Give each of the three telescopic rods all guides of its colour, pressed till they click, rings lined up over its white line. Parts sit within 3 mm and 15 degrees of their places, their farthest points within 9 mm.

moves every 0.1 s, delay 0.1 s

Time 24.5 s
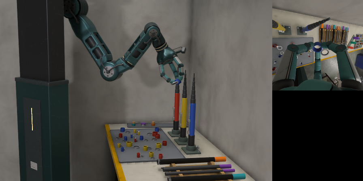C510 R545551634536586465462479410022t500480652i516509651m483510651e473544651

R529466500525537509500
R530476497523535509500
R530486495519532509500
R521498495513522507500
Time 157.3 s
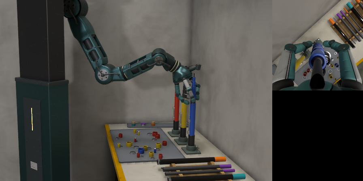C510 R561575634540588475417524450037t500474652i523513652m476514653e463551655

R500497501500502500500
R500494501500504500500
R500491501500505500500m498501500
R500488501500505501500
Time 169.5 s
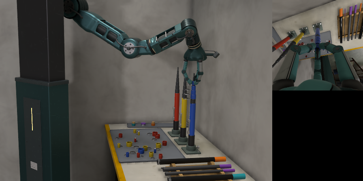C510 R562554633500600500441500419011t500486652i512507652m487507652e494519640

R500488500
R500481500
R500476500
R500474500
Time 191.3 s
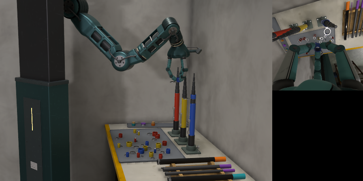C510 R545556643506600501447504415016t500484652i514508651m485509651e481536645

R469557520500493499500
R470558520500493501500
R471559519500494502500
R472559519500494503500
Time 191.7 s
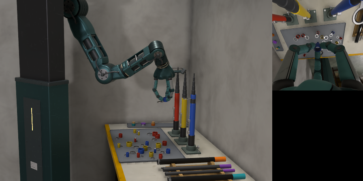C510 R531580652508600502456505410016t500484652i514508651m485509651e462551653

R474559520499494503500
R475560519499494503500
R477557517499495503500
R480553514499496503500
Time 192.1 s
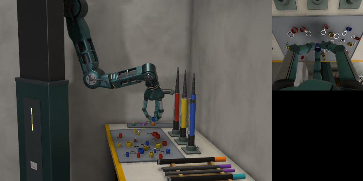C510 R519607660503600501465502406016t500484652i514508651m485509651e448557659

R486544510499497502500
R493534505
R497524502500499500500
R499514500
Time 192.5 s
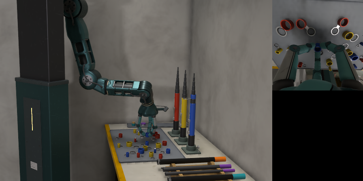C510 R513627664500600500469500405016t500484652i514508651m485509651e444558661

R500507500t500504498i495498498m505497498
R500503500t500499500i499500500m501500500
R500501500i501500500m499500500
Rt500499500i501501500m499501500
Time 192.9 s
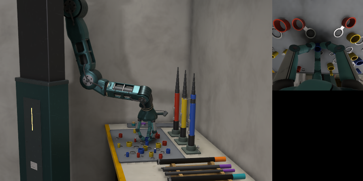C510 R513631664500600500469500405018t500483652i515508652m485509652e444558661

Rt500498500i502501500m498501500
Rt500497500i502501500m497501500
Ri502501500
Rt500499500m499500500
Rt500494500i506503500m495503500
Rt500493500i507504500m494503500
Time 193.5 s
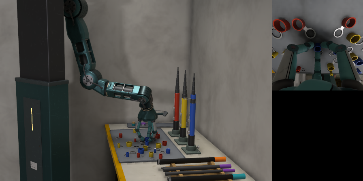C510 R513631664500600500469500405025t500479652i518510652m482511652e444558661

Rm495503501
hold
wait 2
Rt500500501
hold
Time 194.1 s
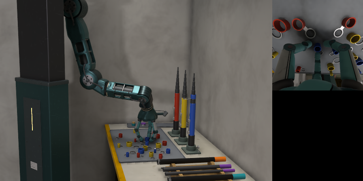C510 R513631664500600500469500405039t500472653i524514652m476514653e444558661

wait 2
R500499500t500501500i499499501
R500493500
R501483500
R504467498500502500500
R507453494500504500500
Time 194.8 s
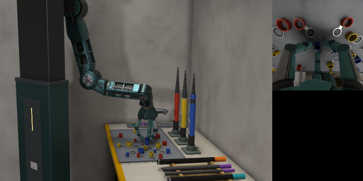C510 R513627664500600500469500405038t500473653i524514653m476514653e444558661

R514443489501507499500
R520437484501509498500
R524435481500511498500
R525435481500512498500
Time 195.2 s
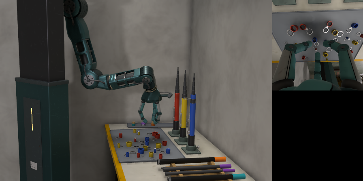C510 R519604660502600501460502408037t500473653i523513653m476514653e447557659

R526436480501513498500
R526437480501514498500
R528437480500514499500
R530438480500514500500
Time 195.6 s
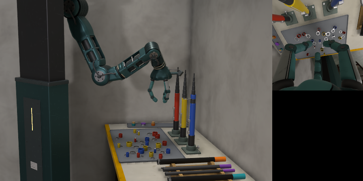C510 R530575651506600501443504418037t500473653i523513653m476514653e462551653

R532440479500515501500
R534442479500516501500
R539450479500517502500
R543460479500517503500
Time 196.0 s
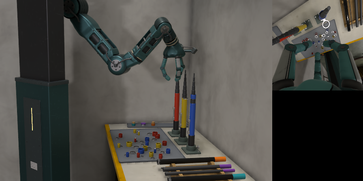C510 R544549642505600500426504433037t500473653i523513653m476514653e481536646

R540478481500515503500
R534497484500513502500
R520512490502508501500
R507520496503503499500
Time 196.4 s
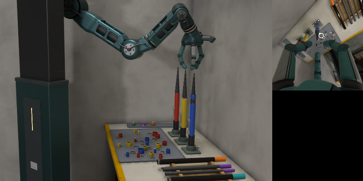C510 R560538634500600500412500452037t500473653i523513653m476514653e494519642

R500523499504500499500
R499522500505500499500
R500522499507500499500
R500521497510500499500
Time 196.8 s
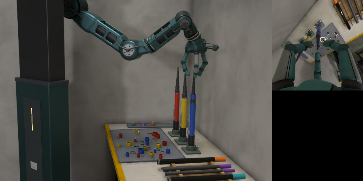C510 R562547633500600506411503454037t500473653i523513653m476514653e492522641

R500522496512500499500
R500521496513500499500
R499521496515500499500
R499521496517500499500
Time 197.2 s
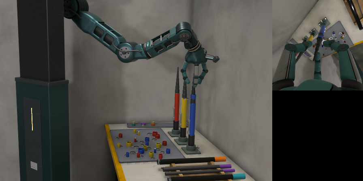C510 R562556632501597523411511455037t500473653i523513653m476514653e489524636

R500520499514500499500
R500520501509500499500
R500519502504500499500
R500516501
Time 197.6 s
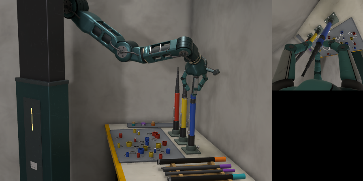C510 R562565632502591542411521459037t500473653i523513653m476514653e488522631

R500511500498500500500
R499506498497500500500t500504500i496498500m503498500
R500502498498500500500t500506500i495497500m505497500
Ri494497500
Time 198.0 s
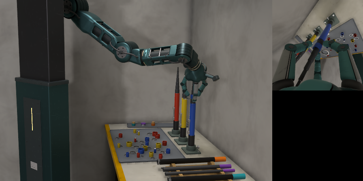C510 R562570632502591541412521458036t500474653i523513653m476514653e487523632

Rt500505500m505497500
Rt500503499i496498498m504498498
Rt500503499i496498498m504498498
Rt500504498i496497498m505497498
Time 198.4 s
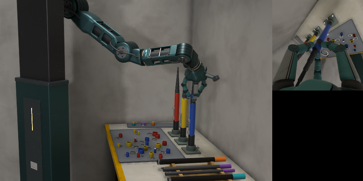C510 R562570632502591541411521458025t500480653i517510653m481511653e487523632

R500500500
hold
hold
R500498500
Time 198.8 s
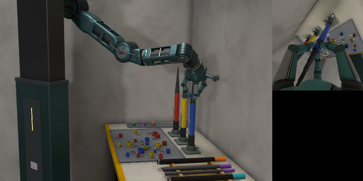C510 R562571632502591541411521458022t500480652i515509652m481511653e487523632

R500496500499500500500
R500495500497500500500
R499494501494500500500
R500494502489500501500
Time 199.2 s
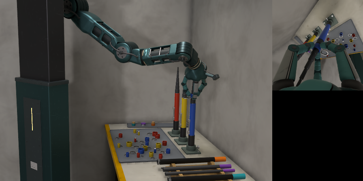C510 R562569632502592539411520458022t500480652i515508652m481511653e487524632

R500496504486500501500
R500497504484500501500
R500497504483500501500
R500498504484500501500
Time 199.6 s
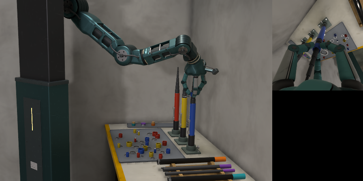C510 R562568632501598520411510455022t500480652i514508651m482511653e487527638

R500498503486500501500
R500499502491500501500
R500499501
hold
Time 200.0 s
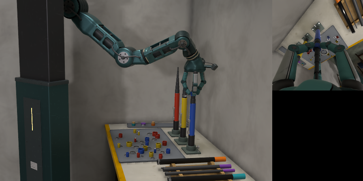C510 R562567633500600500411500454021t500481652i515508652m482510653e487530644

hold
R500498500t500505499i495497498m507496497
R500496500t500506498i494497497m508495496
R500493500i493496497m508495496
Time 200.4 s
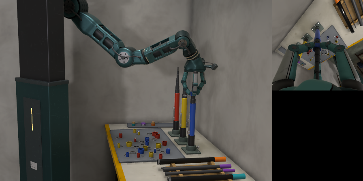C510 R562567633500600500411500454021t500481652i514508652m482510653e487530644

R500489500
R500483500
R499478500i494497497
R500474500
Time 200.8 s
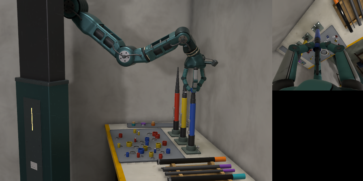C510 R562562633500600500411500454020t500481652i514508651m483510652e488528644

R500470500
R500470500
R500470500
R500473500
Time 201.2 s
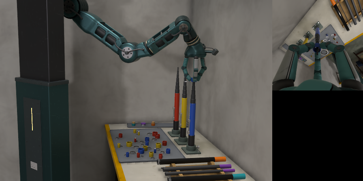C510 R562549633500600500411500454020t500481652i514508651m483510652e492523643

R500476500
R500483500
R499490500
hold
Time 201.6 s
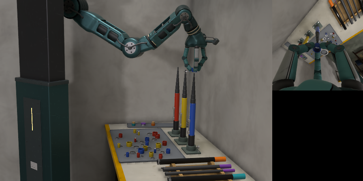C510 R562539633500600500411500454020t500481652i514508651m483510652e495518642

R500499500
hold
hold
R500492500
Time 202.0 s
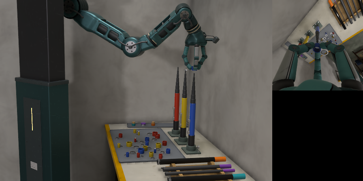C510 R562538633500600500411500454020t500481652i514508651m483510652e495518642

R498487502500499500500m507495497
R487495510499497500500
R474510518498495501500
R466530524498494502500i493496496m507494496
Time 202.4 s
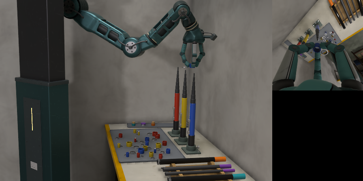C510 R559536635500600499413499451020t500481652i514508651m482510652e495518642

R462544527498494502500t500507497i492496496m509494496
R461552527499494501500t500508497i491495495m510493495
R462554527500494501500t500507497i493496496m508494496
R463555526500495501500t500506498i494496497m507494497
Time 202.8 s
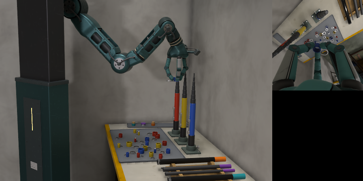C510 R542556647499600497417497444019t500482652i514508651m483510652e482537650

R465555525500495500500t500505498m507494497
R465555525501496500500m507494497
R465556525501496500500i494497497m507494496
R466557524501497499500m507494496
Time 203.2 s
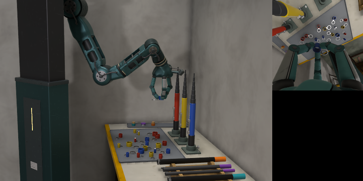C510 R527580658499600497421497438020t500481652i514508651m482510653e460552658

R467557524502497499500m507494496
R468558524502497499500m506494497
R469558523m506494497
R472556520501498500500t500506498m507494497
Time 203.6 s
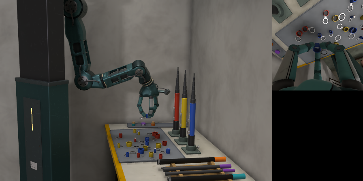C510 R512605668500600499424499435020t500481652i514508651m483510652e437559664

R477552516t500507497i492496496m508493496
R485542510501499499500t500508496i491495495m509492495
R493532505m510492495
R498521502501500500500m510492494
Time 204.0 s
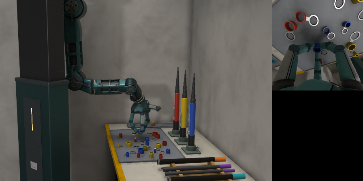C510 R504626674500600500426500433019t500482652i514508651m483510652e425560665

R500512500t500505498i494497497m506495497
R500506500t500502499i498499499m502498499
Rt500499500i501500500m499500500
R500501500t500498500i501501500m499501500
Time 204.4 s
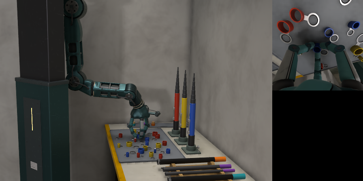C510 R503631675500600500426500433020t500481652i514508651m482510652e426560665

Rt500498500i502501500m498501500
Rt500497500i502501500m498501500
Rt500494500i506503500m495503500
Rt500493500i508504501m495503500
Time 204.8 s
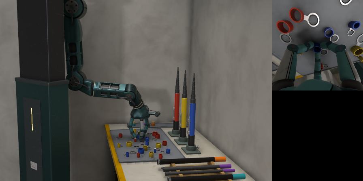C510 R503631675500600500426500433026t500478652i516509651m480511652e426560665

Ri507504501
Ri505503501
hold
hold
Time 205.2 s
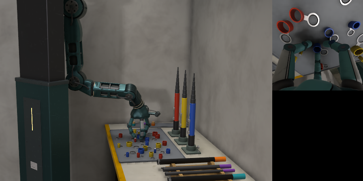C510 R503631675500600500426500433039t500472652i524514652m476514652e426560665

R500492500i499500500m501499500
R500482498t500501500m501500500
R500472486500504500500
R501467470500509501500
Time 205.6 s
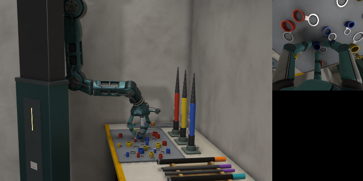C510 R503626674500600500425500434038t500472652i524514652m476514652e425560665

R502472451499514501500
R503481436499518501500i501500500
R503490429500520501500
R503495428499520500500
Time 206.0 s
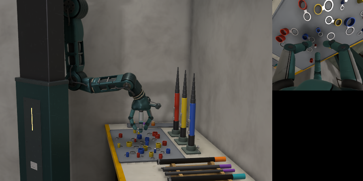C510 R504615651499600500412500452038t500473652i523514652m476514652e426560665

R501502435499518500500
R500508445499515499500
R501514465499510499500
R501518485499504500500
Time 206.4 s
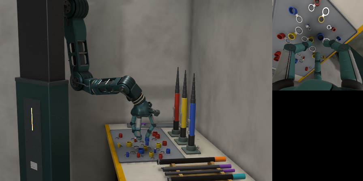C510 R505617625500600501403500476038t500473652i524514652m476514652e433560659

R500514496
R500508499
hold
hold
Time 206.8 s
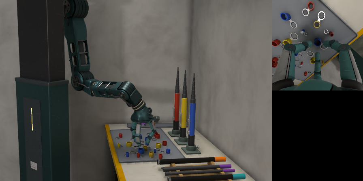C510 R505622623500600500403500477038t500473652i524514652m476514652e435559658

hold
R500504500500498500500
R500508500500496500500
R500514500500496500500
R500518499500497500500t500502500i498499500m502499500
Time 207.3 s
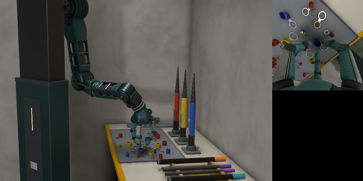C510 R505624623500600500403500474038t500473652i524514652m476514652e435559657

R500516499t500504500i496498500m504498500
R500510500t500504500m504498500
R500505501t500504500i496498500m504497500
Rt500501500i499499500m501499500
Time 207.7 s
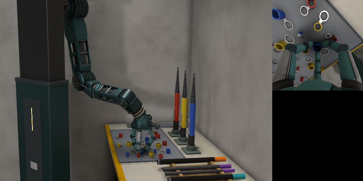C510 R505630622500600500404500472032t500476652i521512652m479512652e436559656

Rt500504499i495497498m505497498
Rt500501500i498499500m502499500
R500499500t500502500i497498499m503498499
R500493500t500504498i494497497m506496497
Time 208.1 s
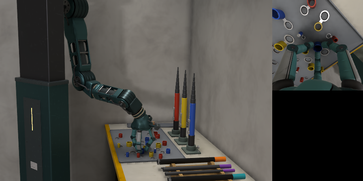C510 R505630622500600500404500472025t500479652i518510652m482510652e436559656

R500483500t500508497i490494495m510494495
R505468501500499500500
R511454502501498500500
R519443503501497500500i492495496
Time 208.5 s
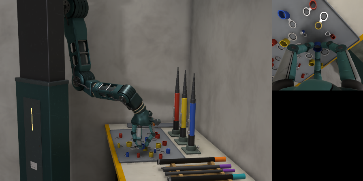C510 R506623623500600500404500471022t500480652i517510651m483510651e436559657

R525437505502496500500
R530436507502495501500
R531437507502495501500
R531437507501495501500
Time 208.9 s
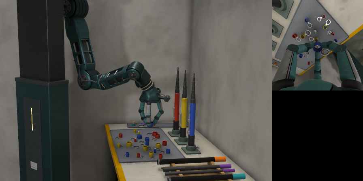C510 R516596625500600502406501466022t500480652i517510651m483510651e445557652

R531437507501495501500
R532438508501496501500
R533439508501497501500
R535440508500497500500
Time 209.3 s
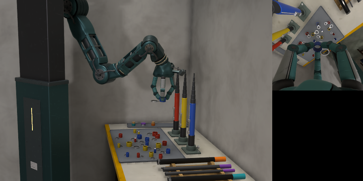C510 R529569628499600503409500459022t500480652i517510651m483510651e465547644

R537441508
R540446507500499499500
R543455506499500499500
R542471504498501499500
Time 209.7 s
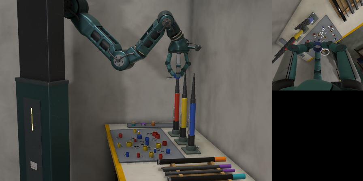C510 R546543632499600503410500457022t500480652i517510651m483510651e485530641

R537486503498502499500
R524499501
R512507500499501498500
R504508500
